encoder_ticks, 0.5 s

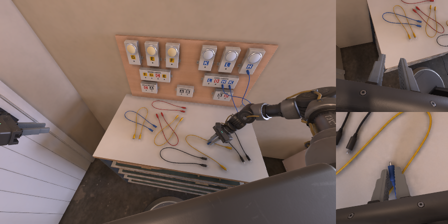R joints 71 56 -123 84 -26 26 25, 421 -359 20, -6 57 -82, 99 11 0, 12. L joints 40 77 -25 118 -67 7 79, 488 390 337, 44 -50 -74, -75 -67 0, 25. Torso joints 875. Base. Head -13 50. Camera 125 -17 747, 63 -14 -77, -22 -98 0
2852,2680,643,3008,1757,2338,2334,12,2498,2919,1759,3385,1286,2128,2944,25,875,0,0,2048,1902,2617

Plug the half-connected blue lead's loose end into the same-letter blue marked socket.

2888,2706,648,3055,1726,2326,2341,0,2497,2920,1759,3386,1287,2128,2945,25,875,0,0,2048,1903,2617
